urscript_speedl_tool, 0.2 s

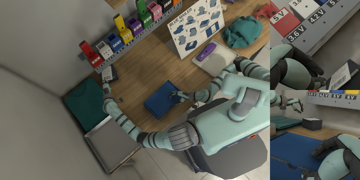R 24 1185 344, -62 72 -31, -64 -23 73, 35, tips 14 21 103, 18 66 105, 3 72 105. L -414 1135 484, -20 70 68, 20 71 -67, 6, tips 13 -29 105, 17 -45 105, 3 -50 105. Base. Camera 1268, -18 92 34, 98 19 0

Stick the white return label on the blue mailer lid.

speedl(in_tool([0.000, 0.000, 0.000, 0.00, 0.00, 0.00]), a=5) # right
rq_move(145) # right
set_thumb([0.000, 0.000, 0.000]) # right
set_index([0.000, 0.000, 0.000]) # right
set_middle([0.000, 0.000, 0.000]) # right
speedl(in_tool([-0.008, 0.010, 0.105, -0.04, 0.03, 0.03]), a=5) # left
rq_move(216) # left
set_thumb([-0.003, 0.018, 0.000]) # left
set_index([0.000, -0.014, 0.001]) # left
set_middle([0.000, -0.016, 0.000]) # left
set_base([0.000, 0.000, 0.00])
